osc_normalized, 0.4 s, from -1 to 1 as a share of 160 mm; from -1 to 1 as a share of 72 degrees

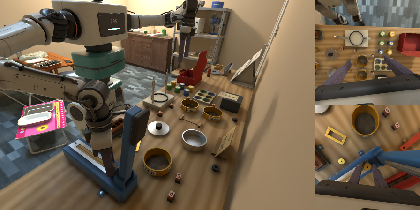R 415 -443 81, 6 -1 -100, 61 -79 5, 37. L 458 224 296, 0 0 -100, 0 100 0, 128. Base. Camera 662 -696 524, -30 80 -52, 92 38 5

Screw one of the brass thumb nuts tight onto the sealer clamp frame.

[-0.001, 0.000, -0.002, -0.027, 0.001, 0.407, 0.43, 0.000, 0.000, 0.000, 0.000, 0.000, 0.000, -1.00, 0.000, 0.000, 0.000]
